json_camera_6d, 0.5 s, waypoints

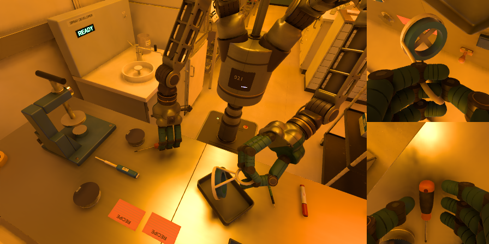R -89 88 945, -8 77 63, 33 62 -71, 52, tips 0 -41 232, 37 39 235, 0 39 234, -37 39 234. L 197 175 613, -78 62 -6, 62 78 -5, 0, tips 0 26 236, 37 21 200, 0 12 203, -37 22 200. Camera 782, 2 -70 -71
{"right": {"position": [-0.089, 0.088, 0.945], "rotation": [0.941, -0.148, 0.303, 0.327, 0.620, -0.713], "gripper": 0.052, "thumb": [0.000, -0.041, 0.232], "index": [0.037, 0.039, 0.235], "middle": [0.000, 0.039, 0.234], "ring": [-0.037, 0.039, 0.234]}, "left": {"position": [0.197, 0.175, 0.613], "rotation": [-0.013, 0.078, 0.997, 0.620, 0.783, -0.053], "gripper": 0.000, "thumb": [0.000, 0.026, 0.236], "index": [0.037, 0.021, 0.200], "middle": [0.000, 0.012, 0.203], "ring": [-0.037, 0.022, 0.200]}}

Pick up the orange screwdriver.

{"right": {"position": [-0.092, 0.104, 0.959], "rotation": [0.946, -0.140, 0.293, 0.315, 0.619, -0.720], "gripper": 0.052, "thumb": [0.000, -0.042, 0.232], "index": [0.037, 0.039, 0.234], "middle": [0.000, 0.039, 0.234], "ring": [-0.037, 0.039, 0.234]}, "left": {"position": [0.197, 0.175, 0.613], "rotation": [-0.015, 0.077, 0.997, 0.618, 0.784, -0.051], "gripper": 0.000, "thumb": [0.000, 0.004, 0.227], "index": [0.037, 0.021, 0.200], "middle": [0.000, 0.019, 0.202], "ring": [-0.037, 0.023, 0.199]}}
